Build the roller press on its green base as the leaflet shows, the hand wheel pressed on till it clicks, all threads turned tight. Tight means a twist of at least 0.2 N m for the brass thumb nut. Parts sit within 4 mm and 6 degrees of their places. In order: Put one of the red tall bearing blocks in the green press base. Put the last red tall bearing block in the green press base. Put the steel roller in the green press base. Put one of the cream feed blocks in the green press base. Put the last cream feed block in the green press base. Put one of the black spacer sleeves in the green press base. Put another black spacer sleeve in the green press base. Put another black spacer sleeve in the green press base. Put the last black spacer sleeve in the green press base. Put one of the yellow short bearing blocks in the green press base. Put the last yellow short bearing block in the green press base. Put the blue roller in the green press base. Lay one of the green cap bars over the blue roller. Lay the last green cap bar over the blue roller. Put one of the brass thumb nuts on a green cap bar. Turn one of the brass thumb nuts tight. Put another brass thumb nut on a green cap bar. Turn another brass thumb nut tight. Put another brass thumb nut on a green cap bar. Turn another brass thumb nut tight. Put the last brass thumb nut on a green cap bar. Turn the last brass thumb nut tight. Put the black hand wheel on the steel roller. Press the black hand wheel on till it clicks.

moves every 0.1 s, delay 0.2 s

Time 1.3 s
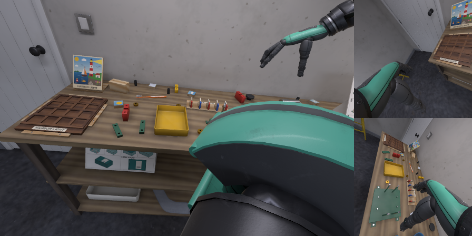C537 R595528376500600499416500554096t515488623i521606624m504606625r487607622l472604602e602520296 L391526300500600501584501446096t515512623i521394624m504394625r487393622l472396602e407514208 E442534

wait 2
Li501500500r500511501l500502501
Li502500500m501500500r500542494l502524507
Li502500500m502500500r502563467l506554496
Lr503551448l507561468
Lr502523457l505538455
Ll501510465
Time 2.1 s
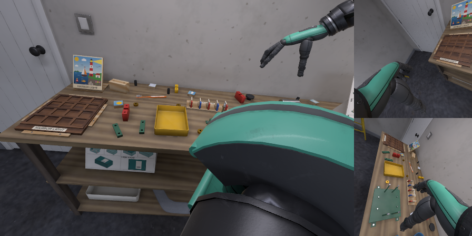C537 R595528376500600499416500554096t515488623i521606624m504606625r487607622l472604602e602520296 L391526300500600501584501446096t515512623i523395624m505394625r488438613l474423609e407514208 E442534

Ll500499484
Lr500500498
Lr500499496l501500497
Ri501500500r500489501l500498501 Lr500500498
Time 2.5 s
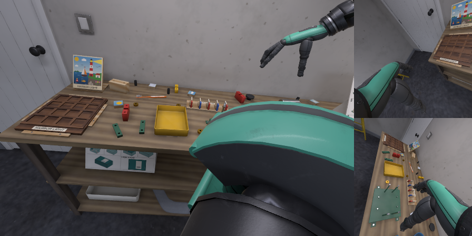C537 R595528376500600499416500554096t515488623i521606624m504606625r487607622l472604602e602520296 L391526300500600501584501446096t515512623i523394624m506394625r490460571l478461563e407514208 E442534

Ri502500500m501500500r500458494l502476507 Lr500500498
Ri502500500m502500500r502437467l506446496 Lr500500498
Rm502500500r503450447l507439468
Rr502477457l505462455
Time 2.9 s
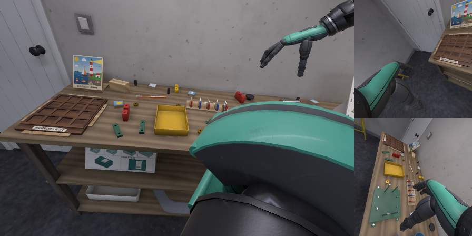C537 R595528376500600499416500554096t515488623i522605624m504606625r487590622l472598605e602520296 L391526300500600501584501446096t515512623i523394624m506394625r490460568l479461560e407514208 E442534

Rl501490465
Rl500501484
Rr500500498
R499500501r500501496l501500497
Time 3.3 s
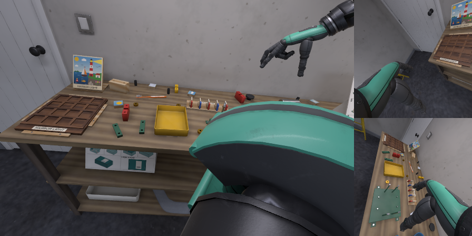C537 R595528376500600499416500554096t515488623i523606624m506606625r490540571l479538566e602520296 L391526300500600501584501446096t515512623i523394624m506394625r490460566l479461560e407514208 E442534

R495499504499501499500
R487498510498503497500r500500498
R478498516497506495500r500500499e495495513
R468498522496508494500e492495519
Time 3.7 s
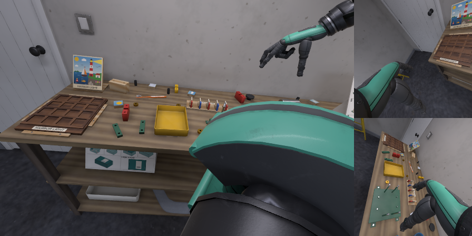C537 R594528377500600499416501554096t515488623i523606624m506606625r490540567l479539560e601520296 L391526300500600501584501446096t515512623i523394624m506394625r490460566l479461560e407514208 E442534

R458499528495511493500e488494525
R448501533496513493500e484493529
R439505535497514493500e481494531
R430509535499515493500e478497534
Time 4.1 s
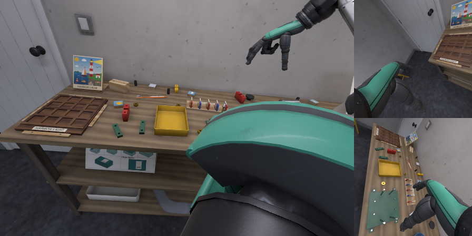C537 R585528384507600494421509561096t515488623i523606624m506606625r490540567l479539560e598517304 L391526300500600501584501446096t515512623i523394624m506394625r490460566l479461560e407514208 E442534

R421514534501516495500e475500535
R414520532503517497500e472504535
R408525527505517500500
R404529521506516504500
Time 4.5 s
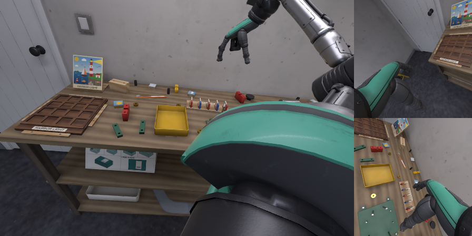C537 R555531399515598487440519577096t515488623i523606624m506606625r490540567l479539560e589516318 L391526300500600501584501446096t515512623i523394624m506394625r490460566l479461560e407514208 E442534

R402532513506515508500
R404534505506514512500
R407534497505512516500
R413533490503511518500
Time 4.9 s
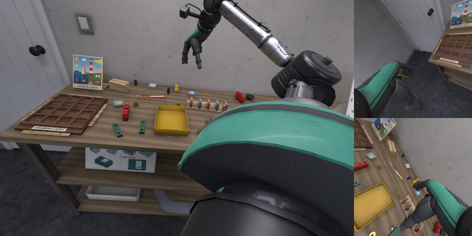C537 R517543408509599490458513590096t515488623i523606624m506606625r490540567l479539560e576521332 L391526300500600501584501446096t515512623i523394624m506394625r490460566l479461560e407514208 E442534

R420531485501511519500e474526513
R429527482500510520500e478527509
R439523480498509520500e481528506
R450518480497508519500e485525503
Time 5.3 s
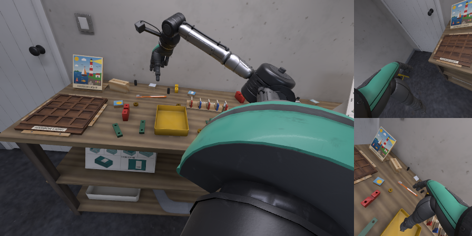C537 R480556405485599495473501596096t515488623i523606624m506606625r490540567l479539560e564532340 L391526300500600501584501446096t515512623i523394624m506394625r490460566l479461560e407514208 E442534

R460514481497506517500e488523501
R469510484497505514500
R479506489497504510500
R487504493498502506500
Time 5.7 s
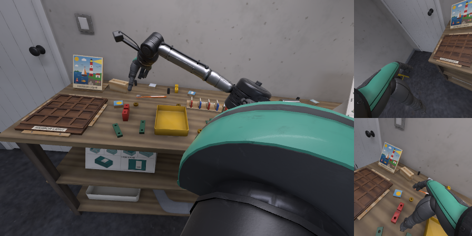C537 R459564398462592495483499599096t515488623i523606624m506606625r490540567l479539560e557543342 L391526300500600501584501446096t515512623i523394624m506394625r490460566l479461560e407514208 E442534

hold
hold
hold
hold
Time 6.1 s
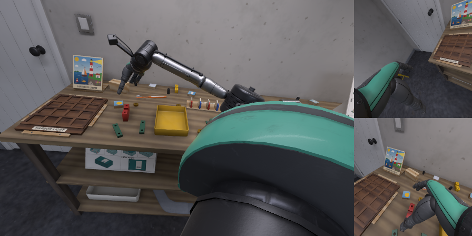C537 R450566394451587494488500599096t515488623i523606624m506606625r490540567l479539560e555547342 L391527300500600501584501446096t515512623i523394624m506394625r490460566l479461560e407514208 E442534

R501509500t500501501i500498501m500498500 L497502491500501500500
R502521500t500503501i500496501r500500499 L494505480500503500500
R502536499t500513503i500493502m500492500r500500497l500500498 L489509466500506500500
R503543499t500501500i501500500m500499500r500500499l500499500 L485512455500508500500
R503539499l500500501 L482515448500509500500
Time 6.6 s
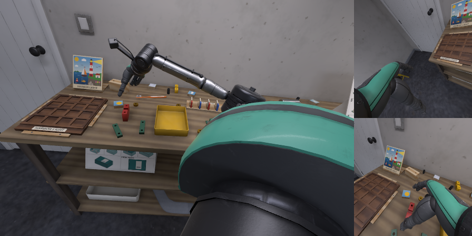C537 R450569394451587494488500599096t515489623i523605625m506605625r490540567l479539560e556547341 L390527297500600501584501445096t515512623i523394624m506394625r490460566l479461560e405516204 E442534

R502527500i500503499r500500501l500500501 L481515445500509499500e492517442
R501514500 L482515445499509499500
Rt500499500 L482516445499509499500
L482516445499510500500
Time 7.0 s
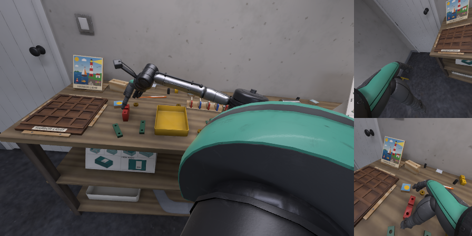C537 R451584394450587494488500599096t515492624i524603625m506603625r490540566l479539560e558548340 L384533279499600501577501436096t515512623i523394624m506394625r490460566l479461560e400523183 E442534

L482516444499510500500
L482516444500509500500
L482516445500509499500
L483515448499509499500e522503455
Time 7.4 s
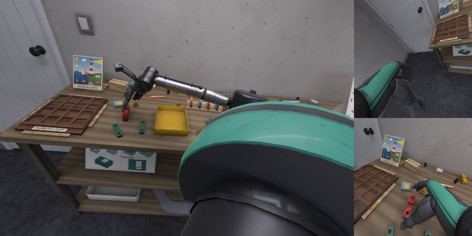C537 R451587394450587494488500599096t515490624i523603625m506604625r490540566l479539560e558549340 L375540254499600500566501425096t515512623i523394624m506394625r490460566l479461560e402530160 E442534

L484513452499508499500e522499462
L488510463500506500500
L492507476500504500500
L496504489
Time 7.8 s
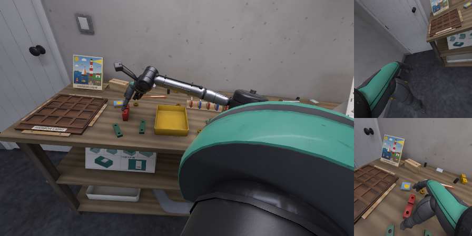C537 R452586394450587494488500599096t515490624i523603625m506604625r490540566l479539560e558549340 L368546232500600500556500417096t515512623i523394624m506394625r490460566l479461560e411532141 E442534

hold
L500499500
hold
hold
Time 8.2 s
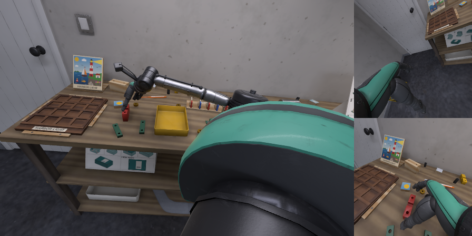C537 R451587394450587494488500599096t515490624i523603625m506604625r490540566l479539560e558549340 L366548226500600500553500415096t515512623i523394624m506394625r490460566l479461560e414532136 E442534

hold
R499508504
R497517507
R497523506
R498524504
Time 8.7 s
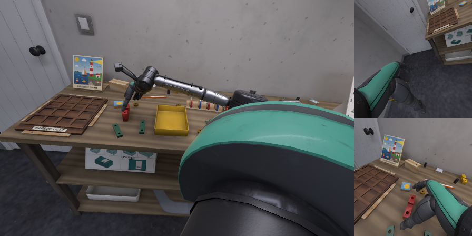C537 R451588395450587494488500599096t515490624i523603625m506604625r490540566l479539560e558549340 L366548226500600500554500416096t515512623i523394624m506394625r490460566l479461560e414532136 E442534

R500523501
R500519500
R501511500
R500504500
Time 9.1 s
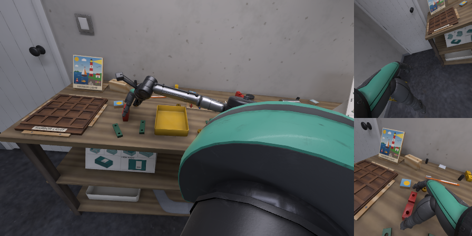C537 R450597396451587493487500599096t515490624i523603625m506604625r490540566l479539560e556554339 L366548226500600500554500416096t515512623i523394624m506394625r490460566l479461560e414532136 E442534

L500500500
hold
Rt500505501i500495501m500497500 L499500499
Rt500511501i500490501m500492500 L496500493
R500498499t500514500i500487500m500488500 L491500486
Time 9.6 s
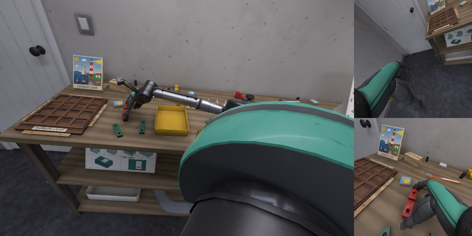C537 R450600396450587494488500599096t515490624i523603625m506604625r490540566l479539560e556555339 L366548226500600500554500416096t515512623i523394624m506394625r490460566l479461560e414532136 E442534

Rt500511500i500490500m500488500 L484500475
Rt500504501i500500501m500499500 L479500466
Rt501517502i500495502m500495500r500501498l500500498 L477500461
Rt502530501i499488502m500489500r500500497l501500497 L478500463500501500500
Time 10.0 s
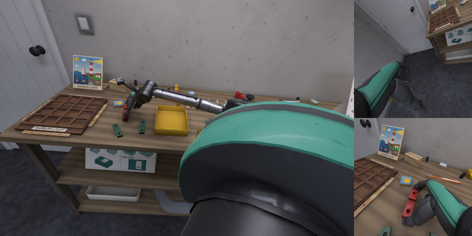C537 R450600396451587494488500599080t515499624i523594625m506594625r490540566l479539560e556555339 L362548220500600500553500415096t515512623i523394624m506394625r490460566l479461560e416532134 E442534

R500499500t502531499i499484501m500486499r500500497 L482499472
Rt502531498i499482500m500484499r500500497l501501497 L488500482
Rt502530498r500500497 L495500491
Rr500500497l501500498
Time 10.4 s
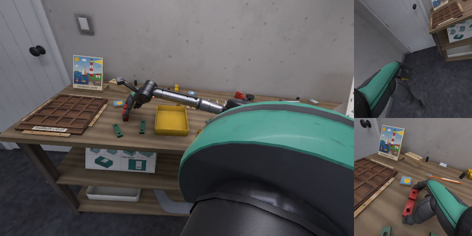C537 R450600396450587494488500599079t515502625i523596626m506596625r490540563l479539557e556555339 L353548206500600501553500415096t515512623i523394624m506394625r490460566l479461560e419531130 E442534

Rr500500497l500500498
R500497500
R500489500i499484501r500501497l500500498
R500479498
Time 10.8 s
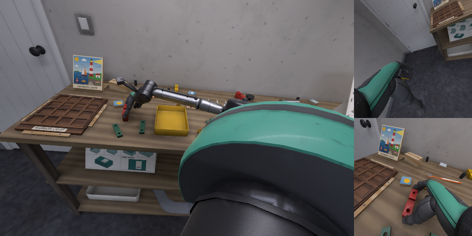C537 R450600396451587494488500599078t515502625i523594626m506595625r490540560l479540555e556555339 L352548204500600500553500415096t515512623i523394624m506394625r490460566l479461560e420531130 E442534

R496470490501499500500l500501498
R491466479500497500500
R484464465500496500500r500501499
R479463455500495500500
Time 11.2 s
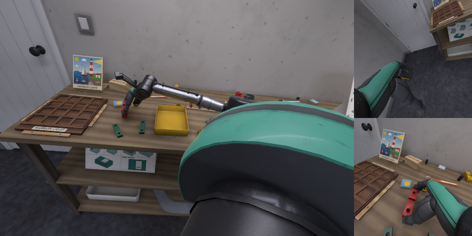C537 R450593395450587494487500599078t515502625i523595626m506595625r490541557l479540552e556553340 L352548204500600500553500415096t515512623i523394624m506394625r490460566l479461560e420531130 E442534

R476463449500495500500
R476463448500495500500i499483501r499502499l500501499
R476464448499495500500e475507504
R476464448499494500500
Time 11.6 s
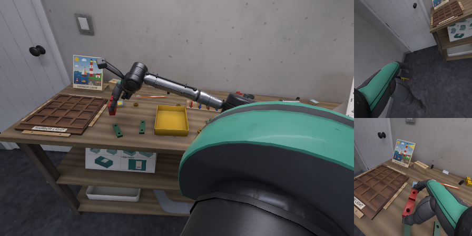C537 R442578378451587491481499598078t515502625i523595626m506595625r490542556l478541551e553553341 L352548204500600500553500415096t515512623i523394624m506394625r490460566l479461560e420531130 E442534

R476464448499494500500
R476464449500494500500
R476464451500495500500
R478467453499495500500
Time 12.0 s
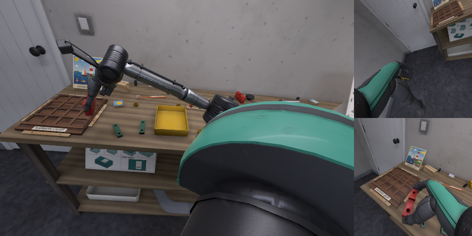C537 R432564356452587487474500597078t515502625i523595626m506595625r490543556l478542550e541556342 L352548204500600500553500415096t515512623i523394624m506394625r490460566l479461560e420531130 E442534

R483474463499496500500
R489482475500497500500
R495491488
hold
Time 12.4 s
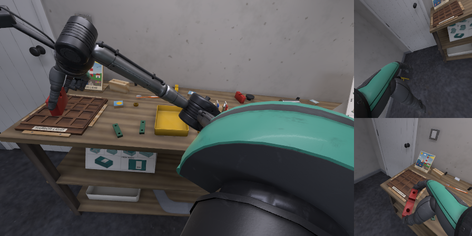C537 R423550338453587484468500595078t515502625i523595626m506595625r490543556l478542550e523557342 L352549204500600500553500415096t515512623i523394624m506394625r490460566l479461560e420531130 E442534

hold
hold
hold
B497497497
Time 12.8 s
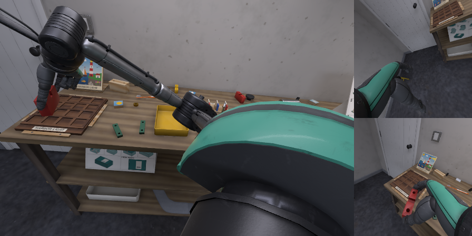C537 R422548335453587484466500594078t515502625i523595626m506595625r490543556l478542550e520556341 L352548204500600500553500415096t515512623i523394624m506394625r490460566l479461560e420531130 E442534

B493491492
B487483486
B481476481
B476470476
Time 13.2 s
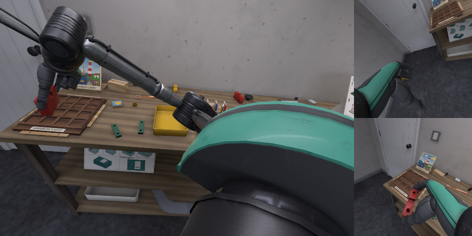C537 R422549335454587484466500594078t515502625i523595626m506595625r490543556l478542550e521556342 L352549204500600500553500415096t515512623i523394624m506394625r490460566l479461560e421531130 E442534

B472466471
R502498500500500501500t503530498 B469462468
B466459465
L501499500 B465458464
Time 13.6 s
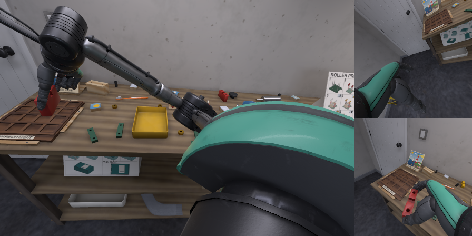C537 R422548335453587483466500594078t515502625i523595626m506595625r490543556l478542550e520556341 L352548204500600500553500415096t515512623i523394624m506394625r490460566l479461560e420531130 E442534

B464457463
B465458464
B467459466
B469463469
